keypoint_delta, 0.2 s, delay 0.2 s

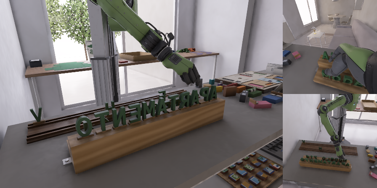R 193 180 657, 49 83 26, 46 1 -89, 16, tips 15 25 125, 15 68 125, 6 44 74, -10 40 66. Base. Camera 321, -1 32 95, 100 3 0

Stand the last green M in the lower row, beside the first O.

R497455502498500502502499494t500500500i500500500m500500500r500500500
